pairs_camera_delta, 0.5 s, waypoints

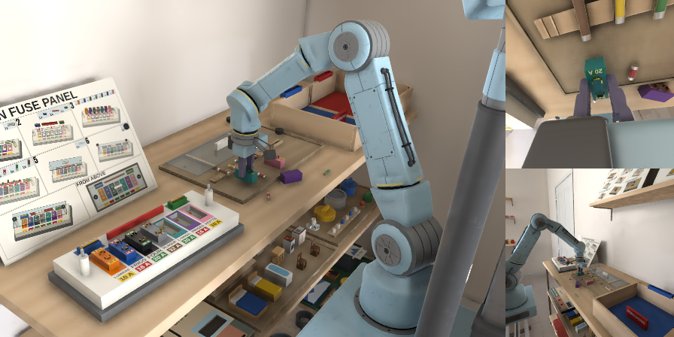R -24 9 1328, -5 88 46, 57 -35 74, 23. Base. Camera 677, 5 -88 -47

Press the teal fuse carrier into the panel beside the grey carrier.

position x=-40 y=-22 z=-96 rotation rx=+0.1 ry=+0.8 rz=+0.5 grip=-23 | base forward=+0 left=+0 turn_left=+0.0
